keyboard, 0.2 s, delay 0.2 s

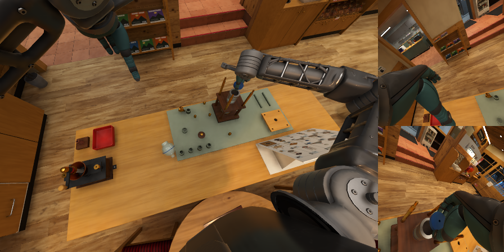R 255 506 443, 7 100 -4, 53 0 85, 42, tips 15 17 124, 24 74 125, 7 74 125, -10 42 56. L -158 233 280, 0 100 0, 52 0 -86, 96, tips 15 12 123, 21 -106 124, 4 -106 125, -13 -107 122. Head -31 67. Camera 797, 0 92 39, 100 0 0

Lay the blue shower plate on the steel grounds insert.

R> f3 x15
